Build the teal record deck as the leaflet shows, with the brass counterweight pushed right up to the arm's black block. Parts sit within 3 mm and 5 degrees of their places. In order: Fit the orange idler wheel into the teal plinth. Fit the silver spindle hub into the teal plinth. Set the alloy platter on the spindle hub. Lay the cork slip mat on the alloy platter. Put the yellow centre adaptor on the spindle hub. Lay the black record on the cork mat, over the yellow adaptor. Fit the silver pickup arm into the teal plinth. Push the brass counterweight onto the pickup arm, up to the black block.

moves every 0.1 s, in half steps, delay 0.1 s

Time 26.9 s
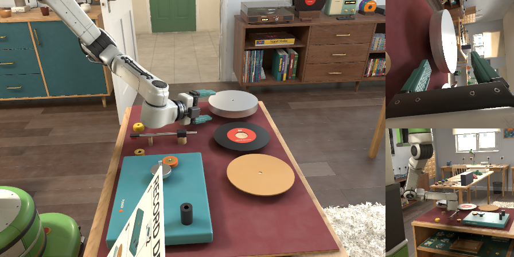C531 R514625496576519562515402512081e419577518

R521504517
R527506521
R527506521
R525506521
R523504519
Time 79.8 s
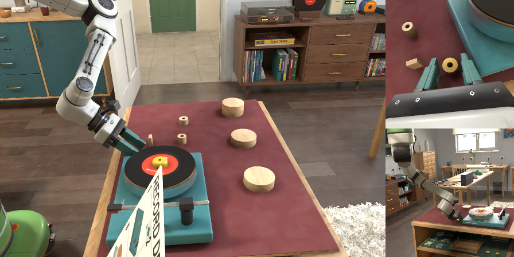C531 R461637442576564492489500401044e424550515

hold
R500500500500500500464
hold
hold
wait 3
R500468500
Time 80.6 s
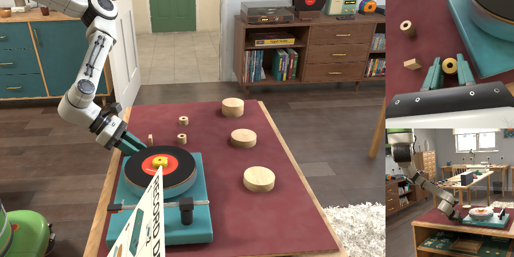C531 R461638442576564492489500401029e424550515

R500434500
R500406500
R500398500
R500406500
R500426500
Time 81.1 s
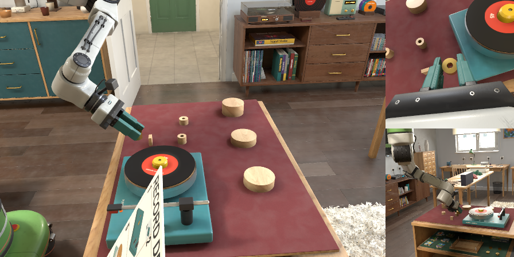C531 R461618442576564492489500401029e428540519

R500458500
R500484500
hold
hold
hold
B503497500
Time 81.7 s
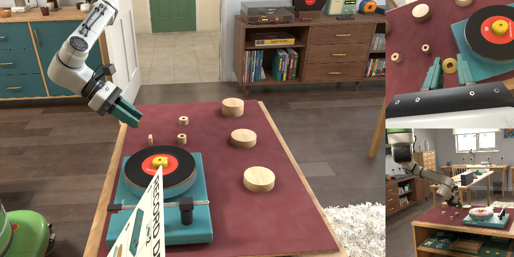C531 R461611442576564492489500401029e429534520

B508491500
B513485500
B519479500
B524474500
B528469500
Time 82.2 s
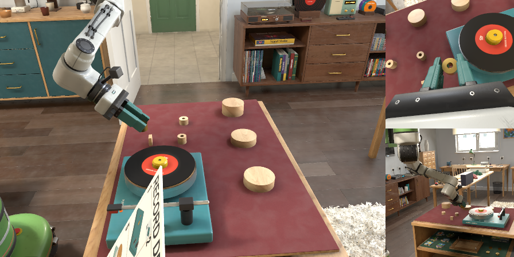C531 R468611435576564492489500401029e435534515

B531465500
B534462500
B536460500
B537459500
B538459500
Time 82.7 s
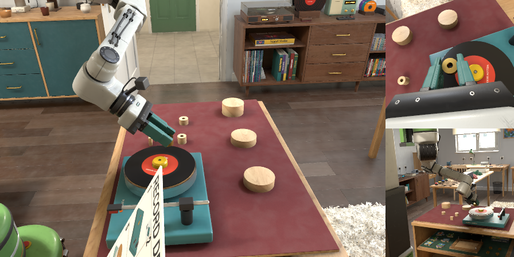C531 R488611415576564492489500401029e454534496

B537459500
B536460500
B533463499
B530467499
B526471500
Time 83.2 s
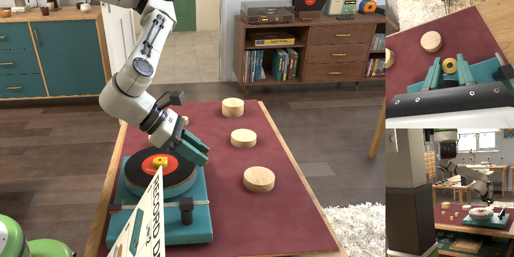C531 R508611395576564492489500401029e475534475

B522476500
B517482500
B512487500
hold
hold
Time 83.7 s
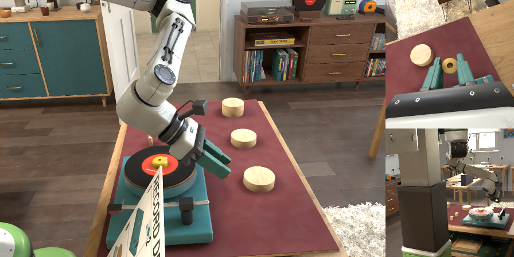C531 R519611385576564492489500401029e486534464

hold
hold
hold
hold
R500502496500500510500
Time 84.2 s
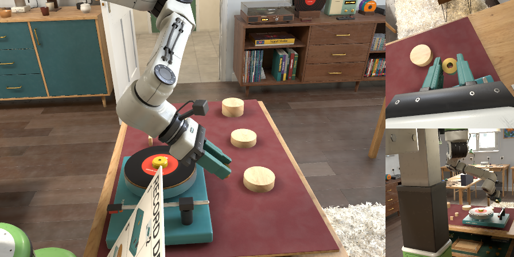C531 R518611385576564492489500401029e487534463

R500506494499498520500
R500510490500498532500
R499512486498498542500
R497514482499498552500
R497516482499496560500
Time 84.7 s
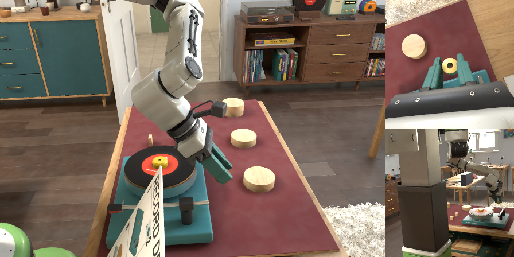C531 R518614382553585493492496400029e490528461

R497514478499496564500
R497510478497496564500
R495510478499496562500e511518469
R495510478501494562500e508536462
R493508478501496564500e510542451
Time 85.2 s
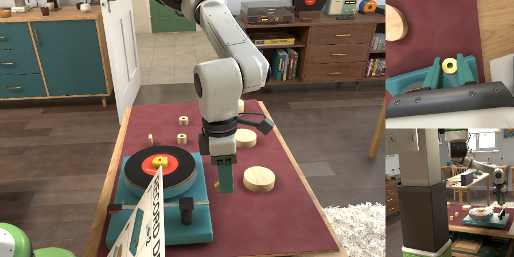C531 R517617377505600494498494400029e494526456

R495504478501496564500e513542437
R495504480503496562500e512542425
R495502480505496558500e512540413
R495502484504496550500e508534418
R495502486504496542500
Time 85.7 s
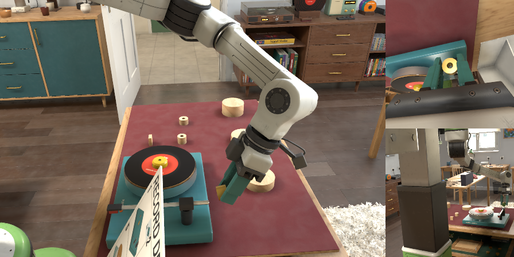C531 R516618372451587495505497400029e497537438

R492506490503498528500
R488512495503498516500
R490510498
R496504500500500502500
hold
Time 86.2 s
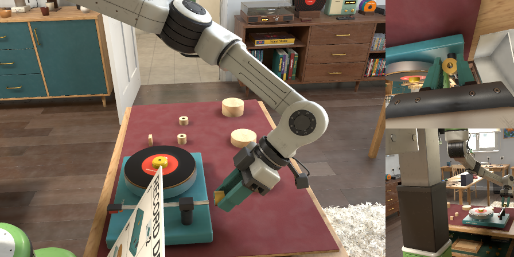C531 R514620370436577496507500400029e497543426

hold
hold
R492506498
R484514499
R482512499
R484504499
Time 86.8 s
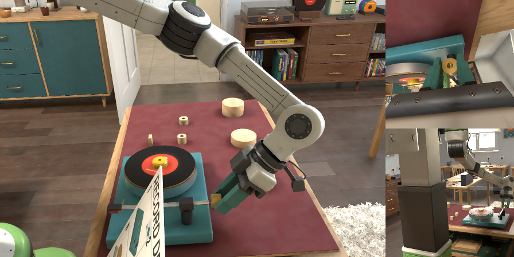C531 R512622370436577496507500400029e496544426

R482498499
R478498499
R476498499
R474498499
R474498499500500502500e497500514
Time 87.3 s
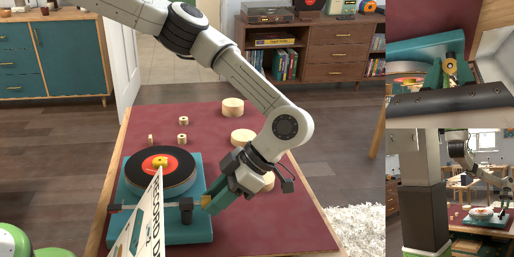C531 R507622369436577496507500400029e495545430

R476500497e498498510
R486498499
hold
hold
hold
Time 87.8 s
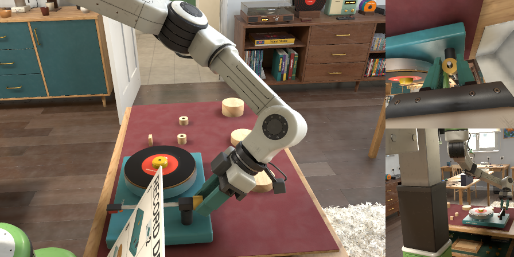C531 R503622369436577496507500400029e495545432

R498500498500500500513
hold
hold
hold
hold
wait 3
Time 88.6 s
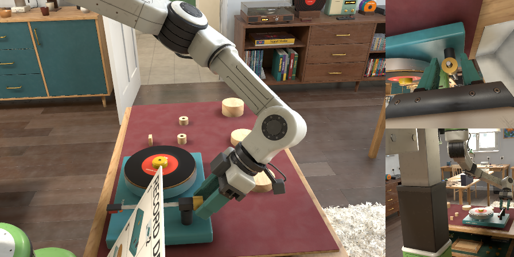C531 R503622369436577496507500400042e495545432

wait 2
R510484502
R522468503
R526446503
R522432501
R520420501e515456513
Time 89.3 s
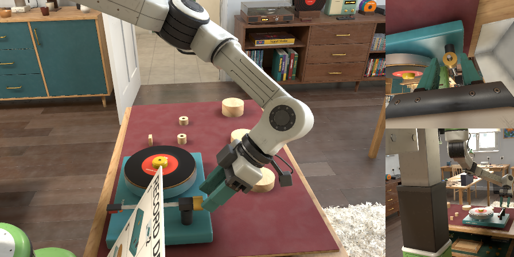C531 R506616369436577496507500400042e496542433

R518420501e515452513
R514430501
R508446502
R504470500
hold
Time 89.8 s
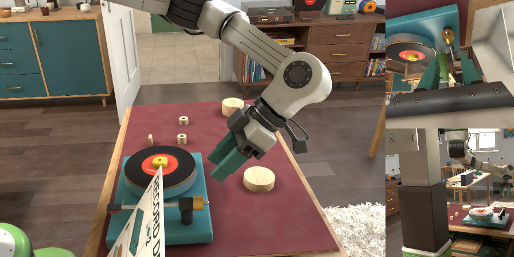C531 R511598370436577496507500400042e499532436

R500498500
hold
hold
hold
hold
